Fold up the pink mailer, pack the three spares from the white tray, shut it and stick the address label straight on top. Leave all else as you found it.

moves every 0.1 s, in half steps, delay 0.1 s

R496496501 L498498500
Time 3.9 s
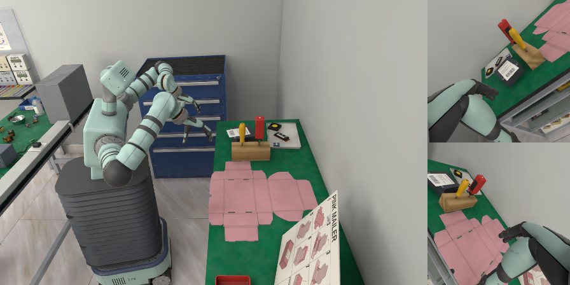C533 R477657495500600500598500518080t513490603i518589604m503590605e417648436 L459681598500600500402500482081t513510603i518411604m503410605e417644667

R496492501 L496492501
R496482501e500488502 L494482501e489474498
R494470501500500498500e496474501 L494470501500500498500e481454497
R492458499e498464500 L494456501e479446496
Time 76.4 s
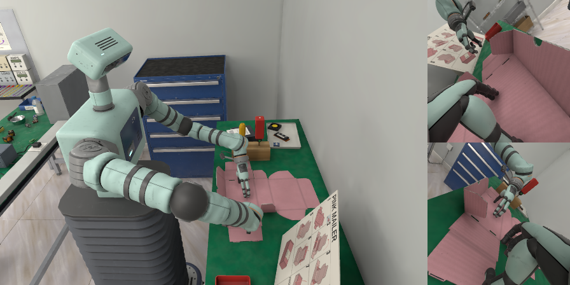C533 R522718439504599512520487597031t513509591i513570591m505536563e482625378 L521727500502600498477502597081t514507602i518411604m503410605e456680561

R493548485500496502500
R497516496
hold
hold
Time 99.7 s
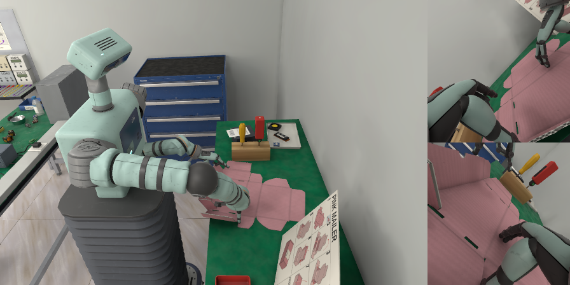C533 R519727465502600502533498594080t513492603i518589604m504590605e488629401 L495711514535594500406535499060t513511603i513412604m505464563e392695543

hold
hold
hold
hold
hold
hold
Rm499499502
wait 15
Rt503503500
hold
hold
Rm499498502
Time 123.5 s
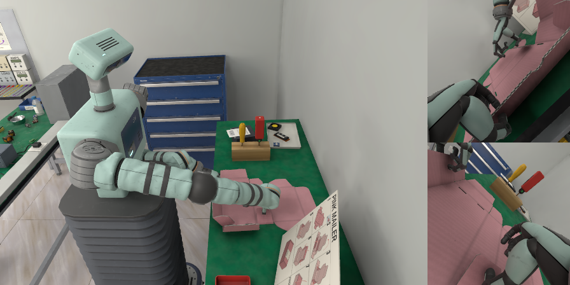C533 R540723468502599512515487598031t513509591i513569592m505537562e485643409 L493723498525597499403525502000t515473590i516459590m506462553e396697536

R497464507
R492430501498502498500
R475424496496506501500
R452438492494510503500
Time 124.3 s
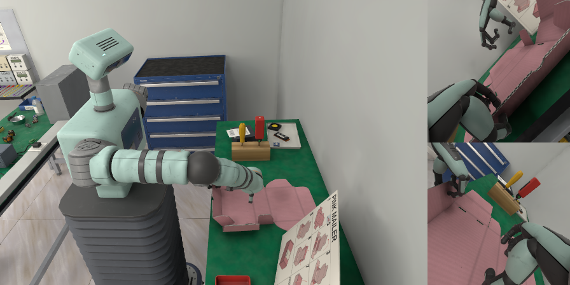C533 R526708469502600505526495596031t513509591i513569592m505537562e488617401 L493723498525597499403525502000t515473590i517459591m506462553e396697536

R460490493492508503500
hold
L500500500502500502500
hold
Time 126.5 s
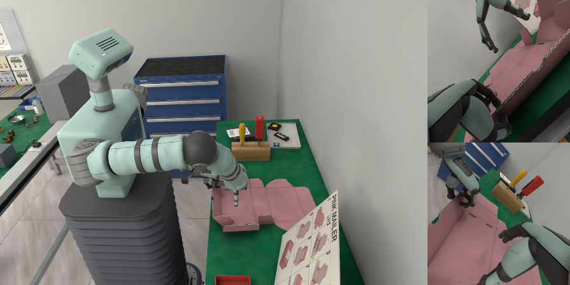C533 R516706467500600500533500594080t513489603i517589604m503589605e488607403 L493723498525597499403525501000t515473590i517459591m506462553e396697535

L498498500
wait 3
R494526499 Lt500493497i500506496
R490554500 Lt500497499i500502499
R490564500500498500500 Lt500501500i499500500
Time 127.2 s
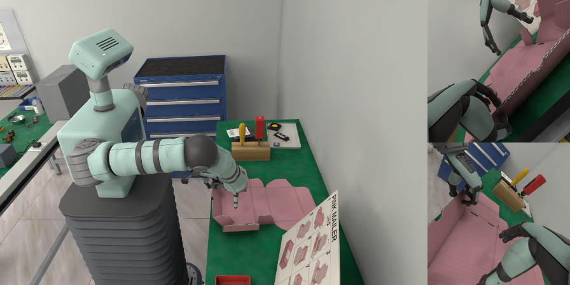C533 R515712467500600500533500594080t513489603i517589604m503589605e488612404 L493723498525597499403525501000t515473591i518459591m506462553e396697535

R492562499 L500498498t500501500i499499500e510502512
R494552501 Lt500502500i500498501e516502520
R494542501500498498500 Lt500503500i500497501
R496530501 L498496500t500505500i500494501m500500501
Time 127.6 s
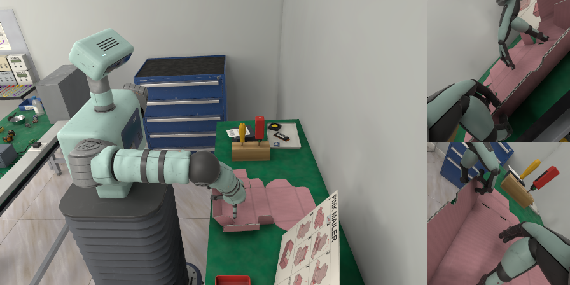C533 R514724467500600500532500595080t513489603i517589604m503589605e489622404 L493723498525597500403525501002t515475591i517457592m506462553e397697538

R498520498 Lt499509501i499486500m500501505e505500505
R498516498 Lt498512500i498482499m500500505
R496518499500500500500 Lt498513503i497480499m500500505
R498518498 Lt498511504i497485500m500500505
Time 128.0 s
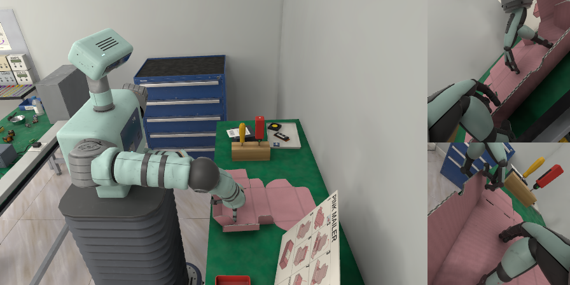C533 R514727467502600501532498595080t513489603i517589604m503590604e488628403 L492723498525597499403525501024t514488592i515439592m506463558e398697539

Lt499506502
R498516500 Lt500501499i499497500m500501503
L502496502t499498497
Rm500500502 L498486502t500498497e508500511
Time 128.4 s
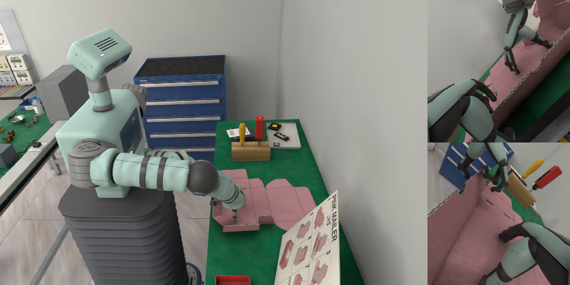C533 R514728467502600502532498595080t513489603i517589604m503589604e488628402 L493723498525597499403525501033t513493593i513430592m506464562e398697539

L496474503e512498520
Rm500500503 L497468505e508498513
Rt500502501 L495468507e501500504
L492470522502498498500e489496508
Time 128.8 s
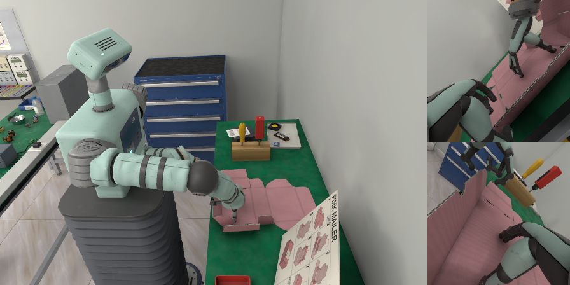C533 R514728467502600502532497595080t513488603i517589604m503589604e488628402 L491717498525597499403525501031t513491591i513430592m506464562e399697541

L491472544501498494500e473490519
Rt501502501 L493484574500496488500
Rm500500502 L491496591499494484500
L494500562500496490500
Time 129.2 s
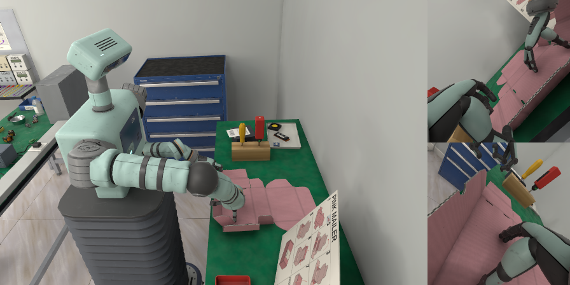C533 R514727467502600503532497595080t513489603i517589604m503590605e488629402 L489713513533594500406533499031t513491591i513430592m506464562e391693551

L500500522501498496500
hold
Rm501501502 L504498499
hold
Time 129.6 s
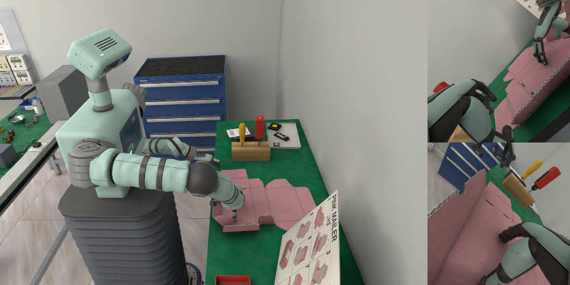C533 R514727467502600503532497595080t513489603i517589604m504590605e488629401 L489713515535594501406535498031t513491591i513430592m506464562e390691553

hold
L505500503
Rt500502501m500501501 L507502505
hold
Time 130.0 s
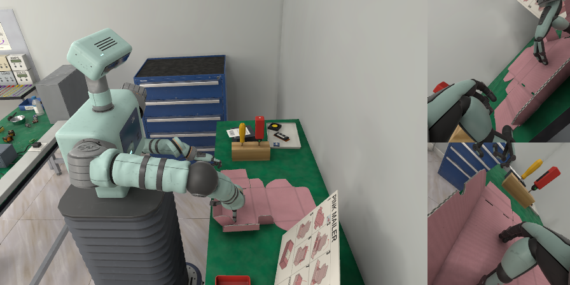C533 R514727467502600503532497595080t513489603i517589604m504590606e488629401 L489713516535594501406535498031t513491591i513430592m506464562e390691553

L505500503
hold
hold
L516524501
L529548503
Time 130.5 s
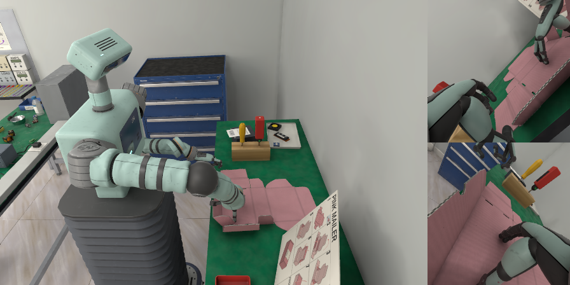C533 R514727467502600503532497595080t513490603i517589604m504590605e488629401 L490713516535594501406535498031t513491591i513430592m506464562e390692553

Rm500501501 L535552502
L537546502
L536524500498508502500e543502523
L534498498499518504500
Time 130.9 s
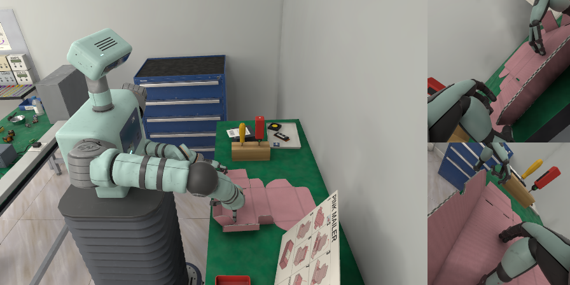C533 R514727467502600503532497595080t513489603i517589604m504590605e488629402 L497724516535594501406535498031t513491591i513430592m506464562e396693552

L530488497501528506500
L527488493501534508500
L525490492499536508500
L524490488501536508500
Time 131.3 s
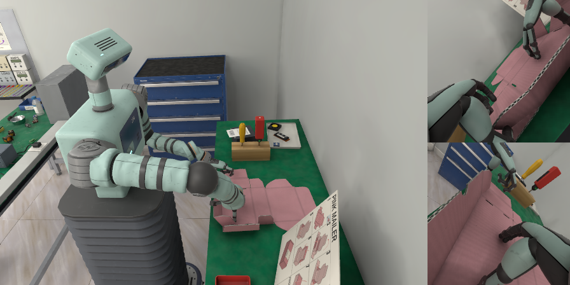C533 R514727467502600503532497595080t513489603i517589604m503590605e488629402 L503723514531595496406531516031t513491591i513430592m506464562e408690564

L524490486501536508500
L522490484501536508500
L519492482501536508500
L517492479504536510500
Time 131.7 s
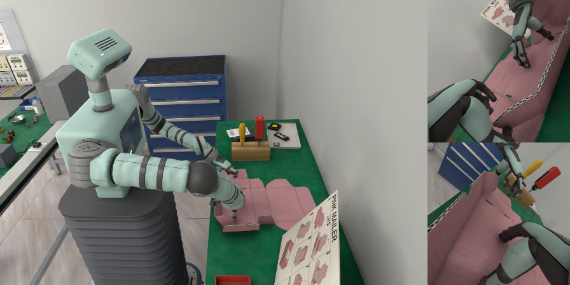C533 R514727467502600503532497595080t513489603i517589604m504590605e488629402 L507722511524597490413526541031t513491591i513430592m506464562e424682576

L514494477503536508500
Rt501503501 L514494475503536508500
L510494474503536508500
L505494473505538507500t500500501
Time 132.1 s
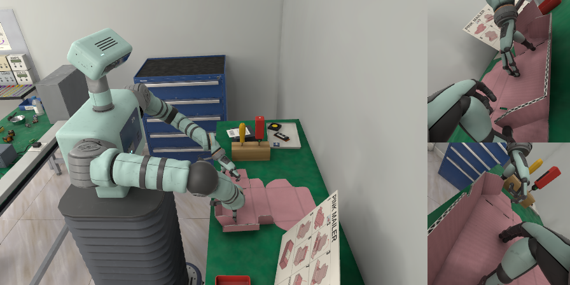C533 R514727467502600503532497595080t513489603i517589604m504589605e488629402 L510721506516598488426520564031t513491591i513430592m506464562e439672581

L503494471505538507500
L503496469505536507500
Rm499502501 L499496470503536506500
L493494471501536504500t500499500
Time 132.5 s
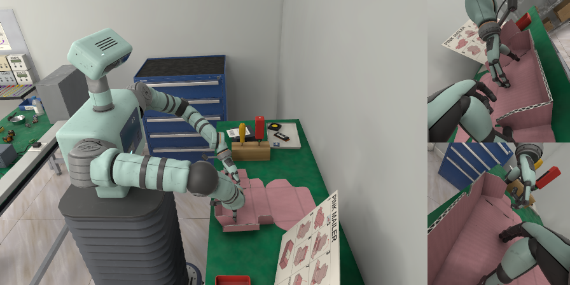C533 R514727467502600503532497595080t513489603i517589604m504589605e488629401 L510720500508599489445514583032t513491592i513430592m506464562e453663581

Rt500503501 L489496471500536502500
L487496470500536500500t500499499
L485498470500532500500
L480500469500528502500t500500499
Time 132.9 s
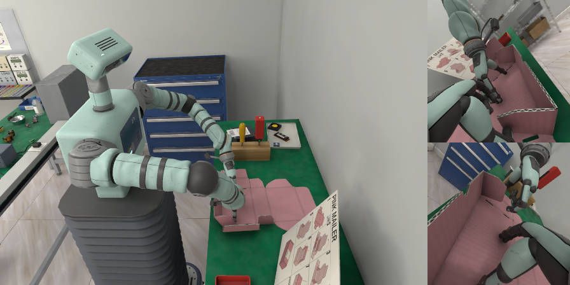C533 R514727467502600503532497595080t513489603i517589604m504589605e488629402 L508719493505599488470512594031t512491592i513430592m506464562e462659578

L478502469500522502500
Rm499502501 L477506472500516500500
L473508474t501500500
Rt500503501 L476502480
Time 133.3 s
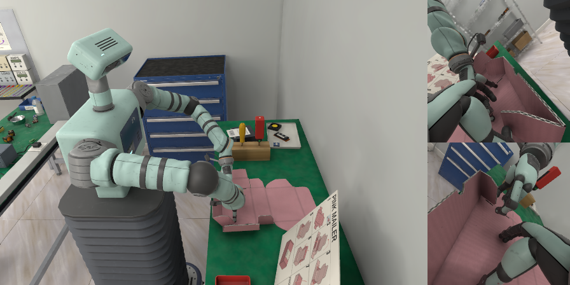C533 R514727467502600503532497595080t513489603i517589604m504590605e488629402 L503720486502599488486512598031t512491591i513430592m506464562e465660574

L488462490
L509428507500496502500
L544450529500488502500
L575488548498480500500
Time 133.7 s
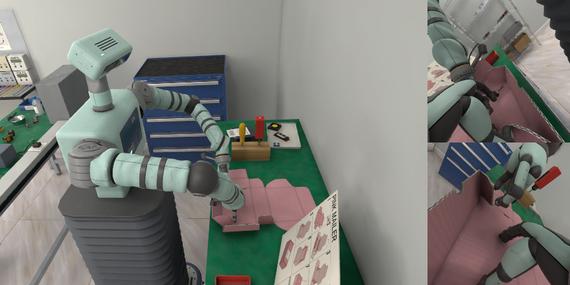C533 R514727467502600503532497595080t513489603i517589604m504590605e488629402 L501713484502599488486512598031t513491591i513430592m506464562e466657576

Rt500503501m499502501 L587508556498476500500
L589512558500474500500
L589514558502476500500
L589516558500476498500
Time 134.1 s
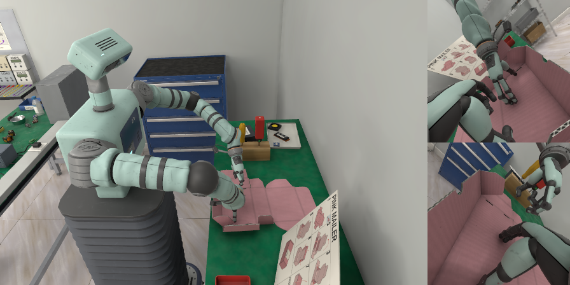C533 R514727467502600502532497595080t513489603i517589604m503590605e488628402 L519713495503599488470512594031t513491591i513430592m506464562e467654576

L589516558500474498500
L583514555502476500500
L551508534502486500500
hold
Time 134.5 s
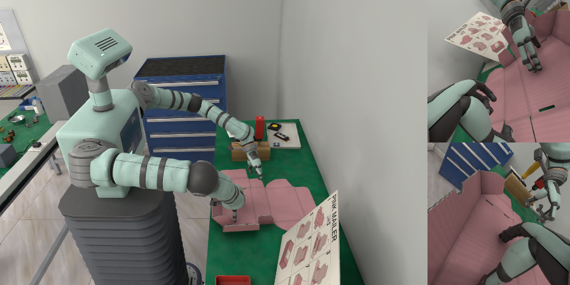C533 R514727467502600502532497595080t513489603i517589604m503590605e488628402 L538716507505599489453512588031t513491591i513430592m506464562e470656573

L502500502500498498500
hold
Rm499502502 L501504504
L504526522500496500500
